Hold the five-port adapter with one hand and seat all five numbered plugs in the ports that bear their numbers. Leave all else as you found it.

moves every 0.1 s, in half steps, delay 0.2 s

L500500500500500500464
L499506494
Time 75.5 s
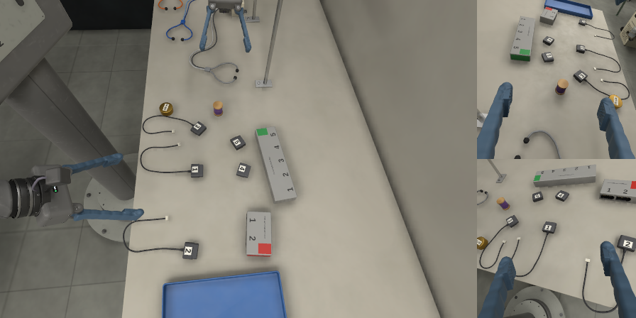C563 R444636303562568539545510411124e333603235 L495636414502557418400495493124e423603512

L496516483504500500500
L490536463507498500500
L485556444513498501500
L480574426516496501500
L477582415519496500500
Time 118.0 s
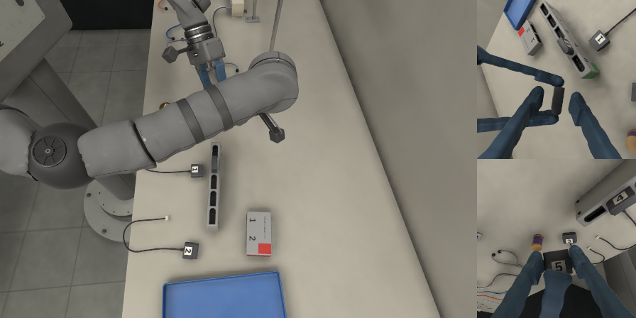C563 R498637353472588538438513423039e439586296 L495634354531575442446564555038e464598473

L500500500500498500462
hold
hold
hold
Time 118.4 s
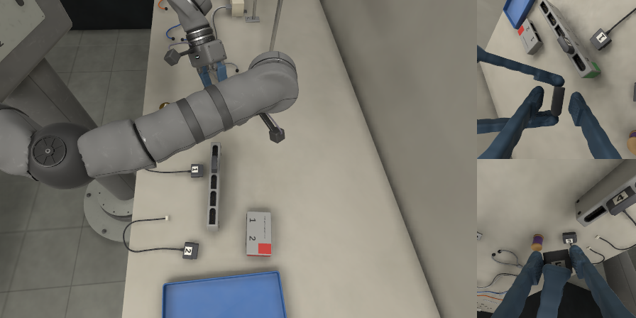C563 R498637353472588538438513423039e439586296 L496635353531575442446564554038e464598473

hold
hold
hold
hold
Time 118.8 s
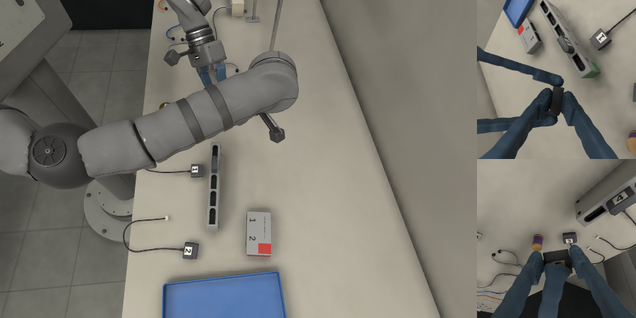C563 R498637352472588538438513423039e439586296 L496635353531576442445564554013e464598473

hold
hold
R500502500 L501498498
hold
hold
R500502500500500500515
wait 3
R502492497
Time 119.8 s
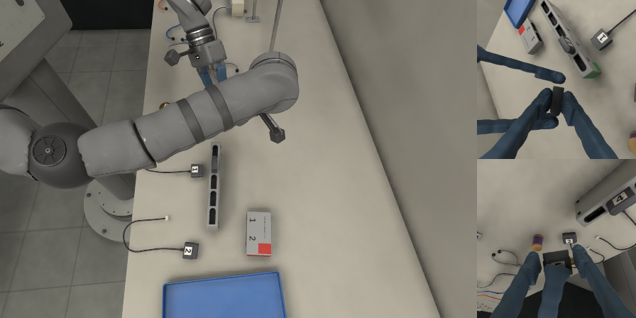C563 R498637352472588538438513423054e439586296 L496635353531575442446564554013e464598473

R507478493
R512460477500502500500e504476500
R517444461502504501500
R512450439504510505500 L498500499500498504500
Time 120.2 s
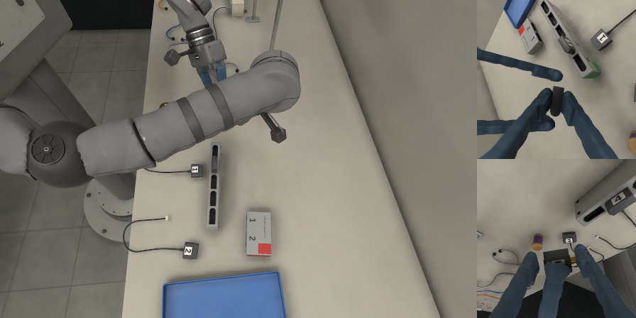C563 R498635352472588538438514423054e439585296 L496635353531575442446564554013e464598473

R501474418507520507500 L499502494500492507500e503508488
R485508402510528511500 L496504488502486515500
R472532389513534513500 L493506481505478522500
R466548383515538514500 L492506479505474526500
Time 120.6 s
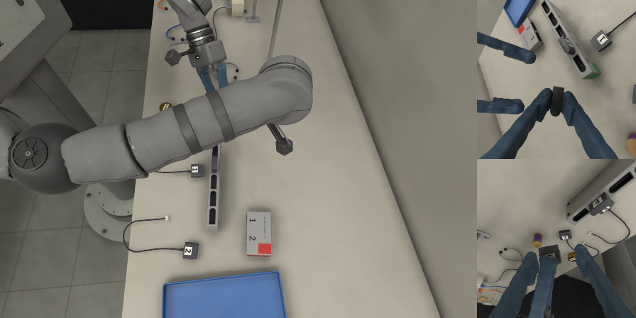C563 R500628341472586543432514428054e439581292 L496635353530576443442562553013e465599472

R465554382515540514500 L490508478504470531500
R465556382514540516500 L490510478506468532500
R465554382514540516500e427558424 L490508478506468532500
R464554379514540516500 L490508475506468532500
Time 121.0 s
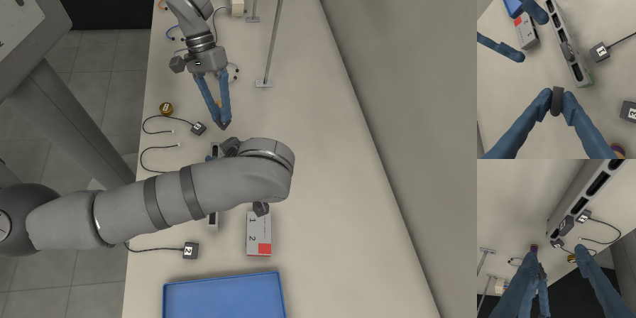C563 R494636321477580556416513447054e429590273 L494637349526582449426550544013e468599465

R464556379515540514500 L489508477506470532500
R466556380513540513500 L489508477505470534500
R469556382513538513500 L490506478506468532500
R479552398513538513500 L490506475506468532500
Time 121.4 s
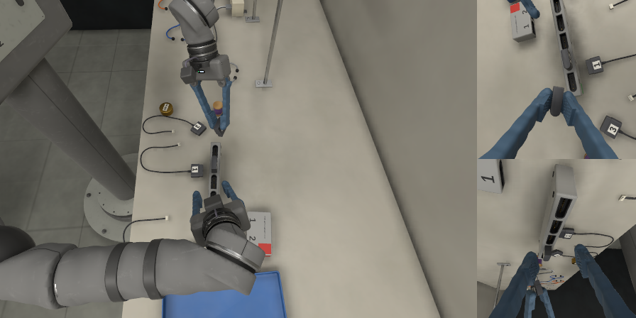C563 R488646300485573567405509469054e416600261 L493638345518588457410533530013e470599456

R498546419513536513500 L490508475506468532500
R515536448510530511500 L489512477504470531500
R528524477506522509500 L489518479504472528500
R526514495504514505500 L492528483504478524500
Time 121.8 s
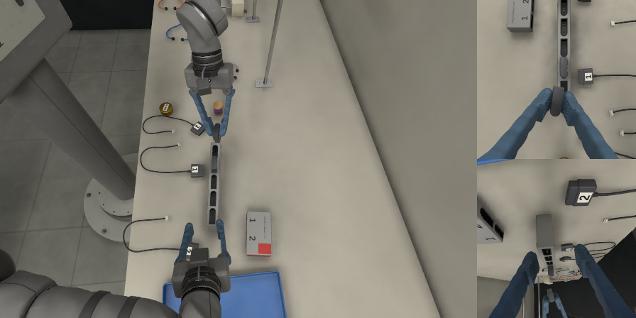C563 R486654283496566575400503492054e407604255 L491639341508592462402514513013e472598447

L494540487502486515500
L497544493502492508500
R502500501 L499540497
L500528500
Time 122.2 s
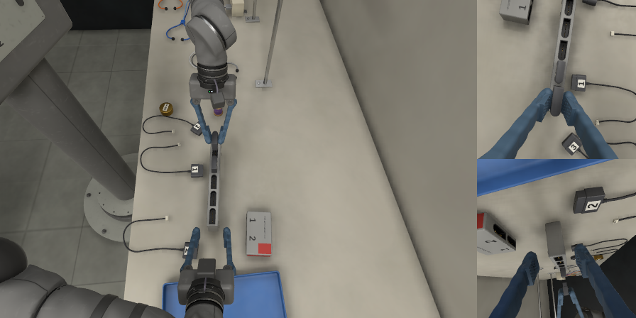C563 R489657282500564577400500500054e411605257 L489644338500594465400500501013e472600441

hold
hold
hold
R500510512 L500502500
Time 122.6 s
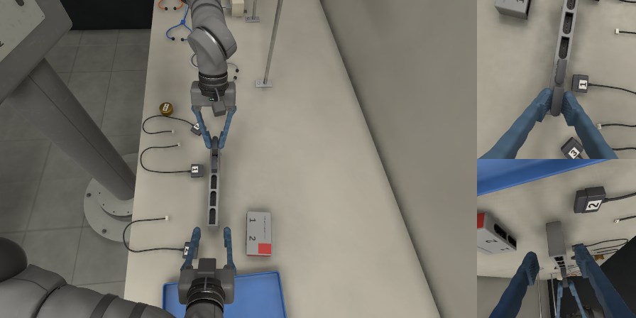C563 R489657282500564577400500500054e410605257 L489649338500594465400500499013e471603441

R500520523 L500504500
R500534538 L500508500
R500540545 L500512500e494514501
R499536544 L499514502
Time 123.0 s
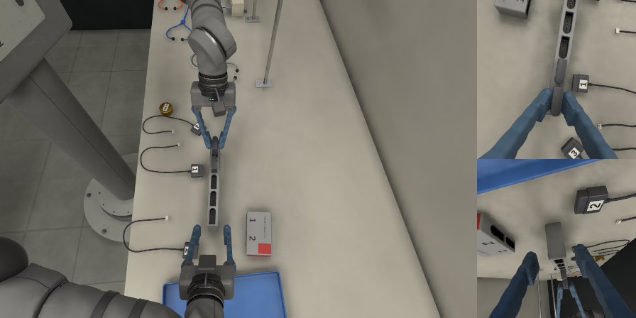C563 R489659284500564577400500500054e410606258 L489649338500594465400500500013e471604441

R500530535 L499514502
R501516522 L499512502
L500510500
L500506500
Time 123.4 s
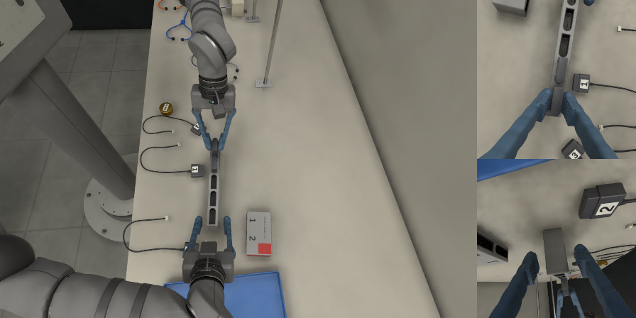C563 R489665291500564577400500500054e409611260 L489652338500594465400500500013e470606441

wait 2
R500502500500500500460
R500502500500500500460
R500500500500500500460
R500500500500500500460
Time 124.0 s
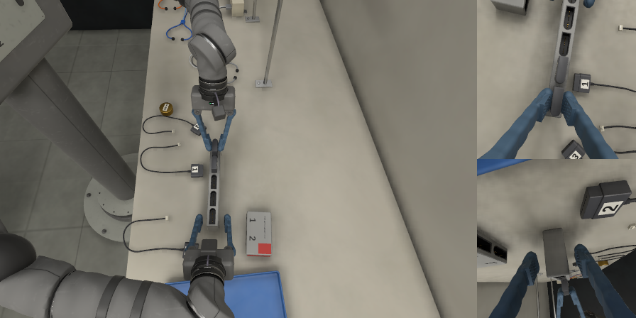C563 R489665292500564577400500500054e409612260 L489653338500594465400500500013e470606441

R500500500500500500471
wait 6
L499500502499500502500
L497502501
L497506501
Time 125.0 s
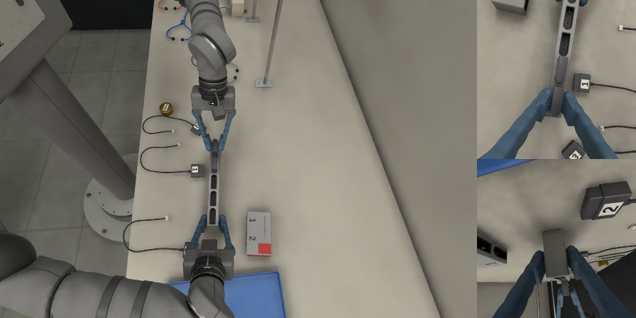C563 R489665292500564577400500500029e409612260 L489653338500594465400500500013e470606441

L498512499
L500518500
L501524498
L499528497
